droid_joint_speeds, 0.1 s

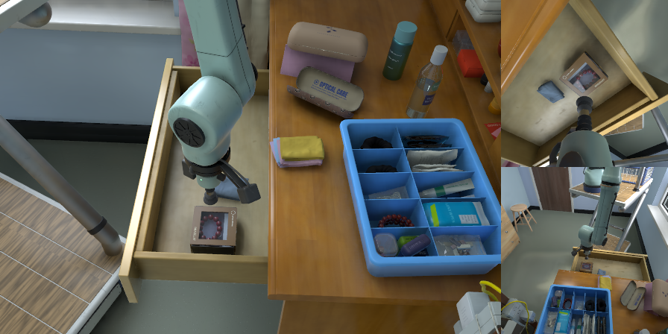R joints -42 72 -8 98 41 12 3, 676 165 698, 0 0 -100, -7 -100 0, 40. Camera 943 -227 1361, -28 57 -77, 88 47 3

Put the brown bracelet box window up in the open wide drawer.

[-0.07, -0.25, -0.09, 0.17, -0.03, 0.11, 0.04, 0.00]
